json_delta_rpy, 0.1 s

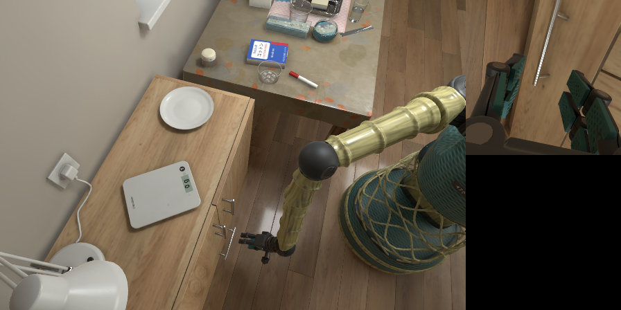R 807 -240 168, 46 -48 -75, 51 -54 67, 54. Camera 974 -56 1518, -21 -41 -89, -89 46 0

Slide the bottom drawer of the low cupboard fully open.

{"arm": {"position": {"x": 1.1, "y": 0.3, "z": -5.3}, "rotation": {"roll": -0.1, "pitch": -0.2, "yaw": 0.6}}}
